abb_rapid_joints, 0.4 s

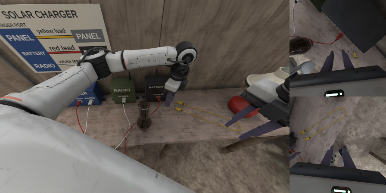R joints 119 50 -108 119 -71 86 -75, 381 -201 177, 0 0 -100, -63 -78 0, 37. L joints 81 15 -79 85 -100 98 -32, 480 38 86, -1 1 -100, 98 -17 -1, 33. Torso joints 328. Base. Camera 141 31 494, 60 26 -76, 40 -92 0
T_ROB_R: MoveAbsJ [119.2,49.6,-107.8,119.0,-71.3,85.8,-75.2], vmax, fine, tool0;
T_ROB_R: g_MoveTo 37.0;
T_ROB_L: MoveAbsJ [80.8,15.3,-78.8,84.7,-99.6,98.4,-32.1], vmax, fine, tool0;
T_ROB_L: g_MoveTo 32.7;
Set_torso [328.3];
Set_base [0.0,0.0,0.0];

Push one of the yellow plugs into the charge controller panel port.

T_ROB_R: MoveAbsJ [119.2,49.7,-107.8,119.0,-71.3,85.8,-75.2], vmax, fine, tool0;
T_ROB_L: MoveAbsJ [79.1,1.5,-81.5,65.9,-103.7,92.8,-28.4], vmax, fine, tool0;
Set_base [-0.1,-0.1,0.0];
